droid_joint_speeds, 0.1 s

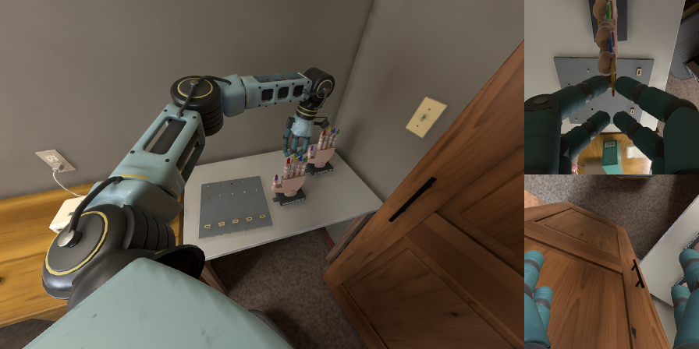R joints 161 25 -126 69 -34 115 126, 399 -189 604, 0 0 -100, 0 100 0, 112, tips 19 -66 131, 19 66 131, -19 66 131, -19 -66 131. L joints 105 35 -106 66 -78 99 -100, 554 276 272, -15 12 -98, -63 -78 0, 5, tips 18 10 130, 19 -11 131, -19 -9 131, -19 9 130. Torso joints 709. Base. Head 39 46. Camera 118 52 651, 54 44 -72, 63 -78 0

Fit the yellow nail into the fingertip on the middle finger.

[-0.01, 0.00, 0.00, 0.00, 0.00, 0.00, 0.00, 0.00, 0.000, 0.000, 0.000, 0.000, 0.000, 0.000, 0.000, 0.000, 0.000, 0.000, 0.000, 0.000, 0.15, -0.08, 0.12, -0.01, 0.08, 0.09, 0.09, 0.46, 0.000, 0.121, 0.005, 0.000, -0.114, 0.009, 0.000, -0.121, 0.005, 0.000, 0.125, 0.005, 0.001, 0.000, 0.000, 0.00, 0.00, 0.00]
